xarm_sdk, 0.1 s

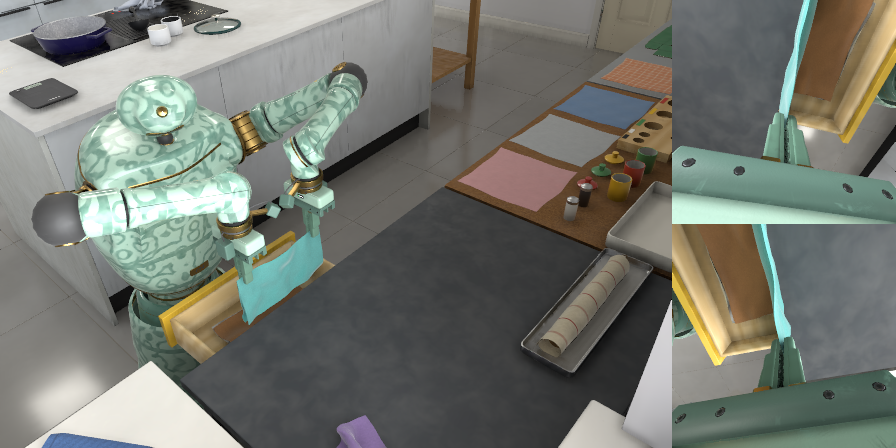R 488 -64 926, 1 -1 -100, 100 4 1, 3. L 483 137 926, 0 0 -100, -100 -3 0, 3. Base. Camera 1297 -563 1734, -58 55 -60, 72 69 -6
right.set_servo_cartesian([488.0, -64.0, 926.3, 179.7, 0.6, 92.0])
right.set_gripper_position(22)
left.set_servo_cartesian([483.1, 136.5, 926.3, -180.0, -0.2, -88.2])
left.set_gripper_position(22)
base.move(0.0, 0.0, 0.0)

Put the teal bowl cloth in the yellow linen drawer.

right.set_servo_cartesian([462.8, -64.7, 926.8, 180.0, 0.6, 91.5])
right.set_gripper_position(44)
left.set_servo_cartesian([460.1, 135.6, 926.9, -180.2, -0.2, -88.4])
left.set_gripper_position(42)
